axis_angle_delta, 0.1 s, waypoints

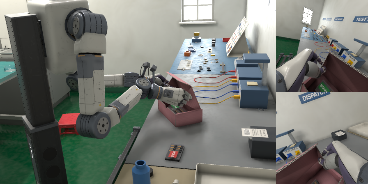R 495 -233 128, 84 15 -53, 27 -95 16, 0, tips 17 44 122, 15 61 126, 7 45 63, -10 43 56, -22 41 51. L 533 -60 125, 68 -51 -53, -67 -72 -16, 0, tips 16 -41 123, 16 -59 126, 7 -45 63, -10 -43 56, -22 -41 51. Base. Camera -353 -1232 657, 48 81 -35, 85 -53 -6

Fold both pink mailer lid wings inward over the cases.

right position: -1.0 0.7 -2.7; rotation: -0.48 -0.74 0.46 10.2; thumb: 0.0 1.3 -0.6; index: 0.5 -2.5 -1.0; middle: 0.0 0.0 0.0; ring: 0.0 -0.1 0.0; little: 0.1 -0.2 0.2
left position: -1.0 0.3 -2.4; rotation: 0.10 -0.90 -0.42 10.2; gripper: 0.0; thumb: -0.2 -1.4 -0.6; index: 0.5 2.4 -1.0; middle: 0.0 0.0 0.0; ring: 0.0 0.0 0.0; little: 0.1 0.0 0.0
base: 0.0 0.0 0.1
